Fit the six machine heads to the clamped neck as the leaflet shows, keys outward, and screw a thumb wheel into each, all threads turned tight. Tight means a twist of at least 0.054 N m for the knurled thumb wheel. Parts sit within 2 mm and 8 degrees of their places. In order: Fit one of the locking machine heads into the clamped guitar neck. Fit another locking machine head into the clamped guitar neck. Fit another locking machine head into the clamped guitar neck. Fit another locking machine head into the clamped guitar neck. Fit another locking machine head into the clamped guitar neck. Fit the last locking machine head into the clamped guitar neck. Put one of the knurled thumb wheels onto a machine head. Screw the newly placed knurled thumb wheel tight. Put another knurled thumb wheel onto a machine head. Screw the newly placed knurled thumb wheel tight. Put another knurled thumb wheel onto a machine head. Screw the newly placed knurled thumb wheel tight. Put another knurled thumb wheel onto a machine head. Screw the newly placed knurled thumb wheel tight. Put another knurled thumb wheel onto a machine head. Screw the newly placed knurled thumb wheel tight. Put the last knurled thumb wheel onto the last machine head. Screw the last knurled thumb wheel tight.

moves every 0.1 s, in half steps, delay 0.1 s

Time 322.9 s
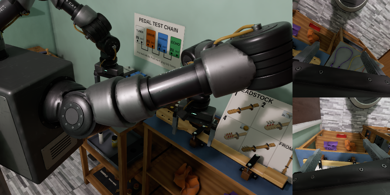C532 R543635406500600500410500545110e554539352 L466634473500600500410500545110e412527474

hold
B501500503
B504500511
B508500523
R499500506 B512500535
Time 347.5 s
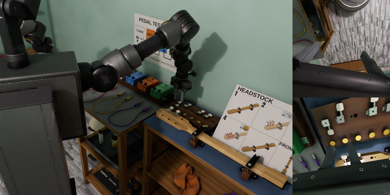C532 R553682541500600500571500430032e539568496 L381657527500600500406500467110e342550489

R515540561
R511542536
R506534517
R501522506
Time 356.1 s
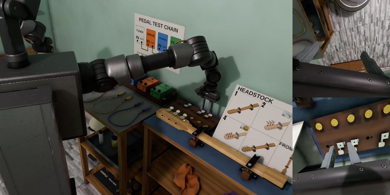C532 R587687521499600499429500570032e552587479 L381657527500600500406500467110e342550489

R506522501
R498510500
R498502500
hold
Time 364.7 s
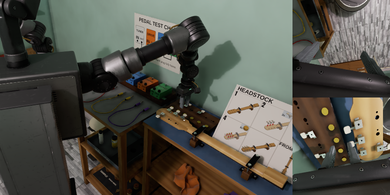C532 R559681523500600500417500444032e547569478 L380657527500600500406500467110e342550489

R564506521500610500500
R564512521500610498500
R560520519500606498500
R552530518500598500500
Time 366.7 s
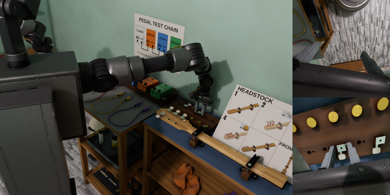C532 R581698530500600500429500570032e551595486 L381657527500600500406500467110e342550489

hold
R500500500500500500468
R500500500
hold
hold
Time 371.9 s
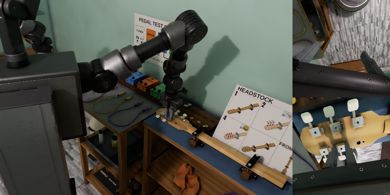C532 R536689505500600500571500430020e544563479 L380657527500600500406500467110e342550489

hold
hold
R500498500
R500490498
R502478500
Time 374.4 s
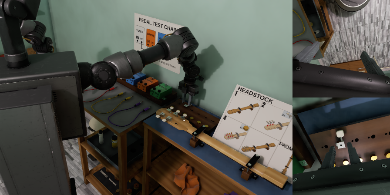C532 R565693547500600500571500430032e542585500 L381657527500600500406500467110e342550489

R498510500
R500518500
R500522500
R500522500
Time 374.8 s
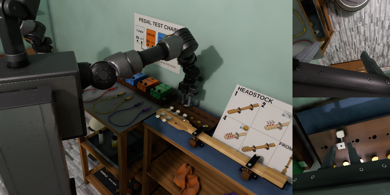C532 R565694547500600500571500430032e542586501 L380657527500600500406500467110e342550489

R498514500
R498506500
hold
hold
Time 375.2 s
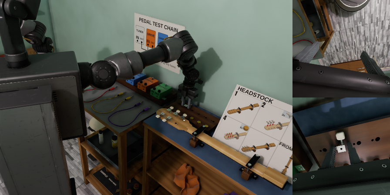C532 R565698547500600500571500430032e542589501 L381657527500600500406500467110e342550489

R500500500500500500468
hold
hold
hold
hold
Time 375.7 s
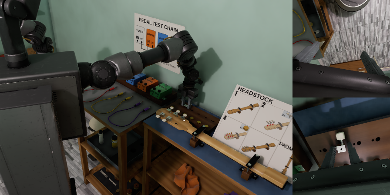C532 R565698547500600500571500430032e542589501 L381657527500600500406500467110e342550489

hold
hold
hold
hold
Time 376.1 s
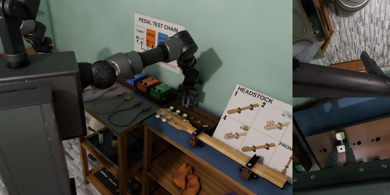C532 R565698547500600500571500430020e542589501 L381657527500600500406500467110e342550489

hold
R500488500
R500474500
R498454498500504500500
R497438493500512500500
R494428487500536500500
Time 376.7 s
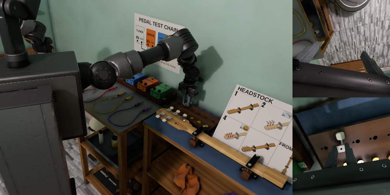C532 R565693547500600500571500429020e542585500 L381657527500600500406500467110e342550489

R491426478500560500500
R487436466500586500500e511458453
R482446457498604500500e512462447
R478462446498614502500e515472440
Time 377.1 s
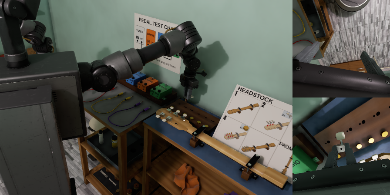C532 R563679543500600501539501408020e544576492 L380657527500600500406500467110e342550489

R475476438500616502500e517480436
R474490431500614500500
R472496429500616500500
R470500427498616502500
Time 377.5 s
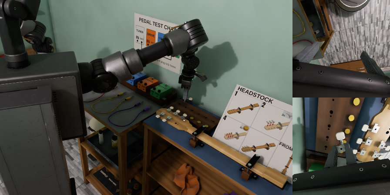C532 R558674532501600501462501408020e547571479 L381657527500600500406500467110e342550489

R470500427500618502500
R470500427500618500500
R470500427500616500500
R470500427500614502500
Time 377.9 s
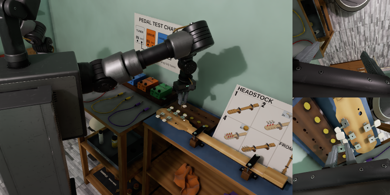C532 R552674517501600501406501465020e549568466 L381657527500600500406500467110e342550489

R472500429500614502500
R471504433500608502500
R476508442500596502500
R482516457500570500500
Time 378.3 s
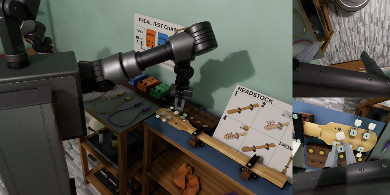C532 R547674503500600500409500541020e549566454 L381657527500600500406500467110e342550489

R490524474498544500500
R496524489
R498518498500506502500
R500508500
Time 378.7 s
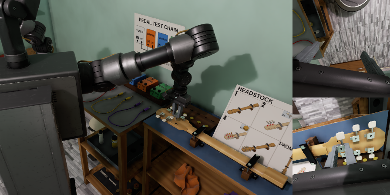C532 R544679497500600500429500570020e549567452 L380657527500600500406500467110e342550489

hold
hold
hold
hold
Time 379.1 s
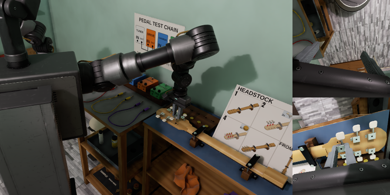C532 R544680497500600500429500570020e550568452 L381657527500600500406500467110e342550489

R500506502
R500514500
R500522500
R500526500
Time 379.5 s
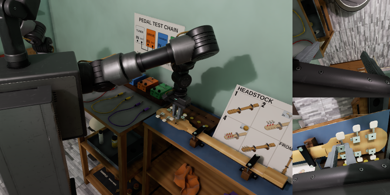C532 R544681497500600500429500570020e550569452 L381657527500600500406500467110e342550489

R500526500
R500522498500498498500
R500518498
R500516498
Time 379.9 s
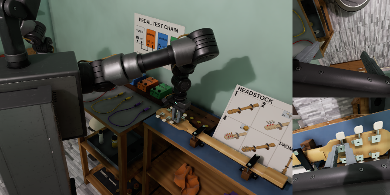C532 R544686497500600500429500570020e551572454 L381657527500600500406500467110e342550489

R500514500
R500510500
hold
R500502500
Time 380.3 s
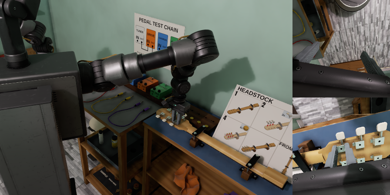C532 R544689497500600500428500570020e552574456 L380657527500600500406500467110e342550489

hold
hold
R500502500500500500512
hold
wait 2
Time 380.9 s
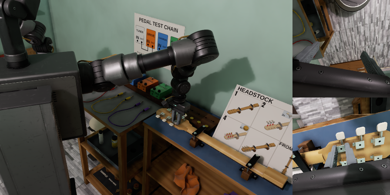C532 R544689497500600500428500570028e552574456 L380657527500600500406500467110e342550489

hold
hold
R498494500
R498486500
R504472501500496500500
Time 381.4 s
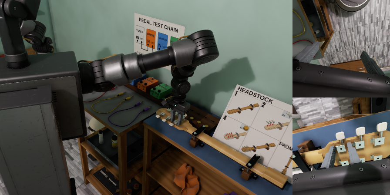C532 R544689497500600500428500570032e552574456 L381657527500600500406500467110e342550489

R510460501500488500500
R526460502500466500500
R546472505500438500500
R568486508500416500500
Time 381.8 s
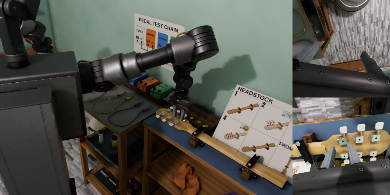C532 R548682497500600500418500557032e550569453 L380657527500600500406500467110e342550489

R579498510498400500500
R585502510498390500500
R587502511500388500500
R585504510500388500500
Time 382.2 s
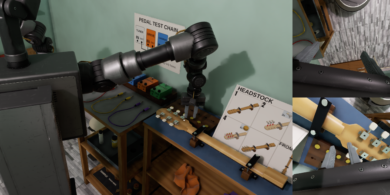C532 R564681499500600499400500491032e549567456 L381657527500600500406500467110e342550489

R581512510500386500500
R574524509500392498500
R564536507502404498500
R550542505500424498500
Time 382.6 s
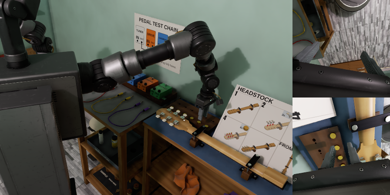C532 R580684501500600500434500425032e549569465 L380657527500600500406500467110e342550489

R532542503500450500500
R514534502500474500500
R504524501
R498512500
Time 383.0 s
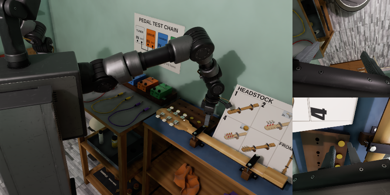C532 R585692501500600499461499408032e551576471 L381657527500600500406500467110e342550489

R498504500
hold
hold
R500504500
R500510500
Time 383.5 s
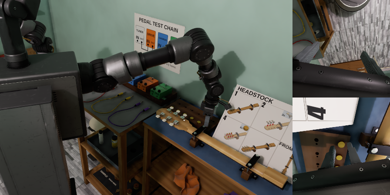C532 R585693501500600500461500408032e551577472 L381657527500600500406500467110e342550489

R500516498
R500520498
R500518498
R498512500
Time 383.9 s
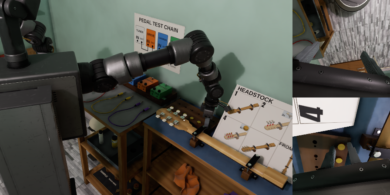C532 R585697501500600500461500408032e551579472 L381657527500600500406500467110e342550489

R500506500
hold
hold
R498498500500500498468
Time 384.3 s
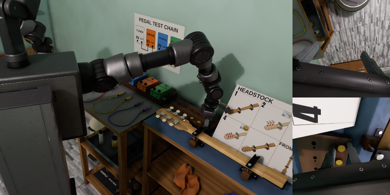C532 R586698501500600500461500408032e552581473 L381657527500600500406500467110e342550489

hold
hold
hold
hold
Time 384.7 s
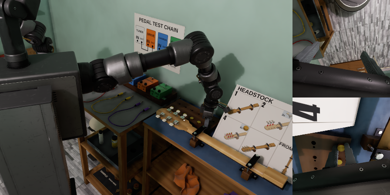C532 R585698501501600500461500408018e552581473 L380657527500600500406500467110e342550489

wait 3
R500492498
R498480500500496500500
R496464501500482500500
R490452503500462502500
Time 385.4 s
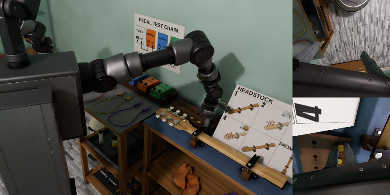C532 R585697501501600500462500408017e551579472 L381657527500600500406500467110e342550489

R483444506500434502500
R474440510500408500500
R470444512500392500500
R466450513500386500500
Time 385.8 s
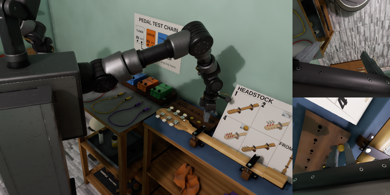C532 R582686502501600500503500400017e548569472 L381657527500600500406500467110e342550489

R459464518500382502500
R450478521500382502500
R444490524500382502500
R440496526500382500500
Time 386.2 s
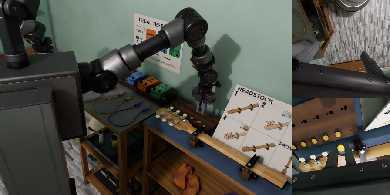C532 R574678506500600500574500433017e542559478 L380657527500600500406500467110e342550489

R438498525500384500500
R438498525500382500500
R438498525500382502500
R438498525500382502500
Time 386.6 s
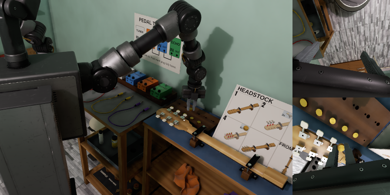C532 R562678511501600500600499509017e536554485 L380657527500600500406500467110e342550489

R440498526500384500500
R439496528500384500500
R438496525500384500500
R438498525500384502500
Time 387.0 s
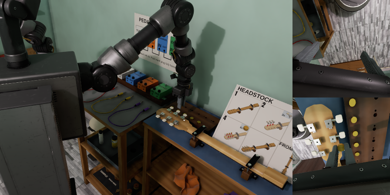C532 R550678517501600500561499579017e530551493 L381657527500600500406500467110e342550489

R446504522500398502500
R457510518500416500500
R472520510500444500500
R485528506500470500500
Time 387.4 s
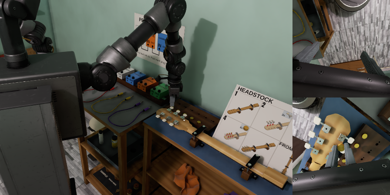C532 R539678521501600500493500600017e525550500 L380657527500600500406500467110e342550489

R494528501
R498520500
R500508500
R500502500500500500500
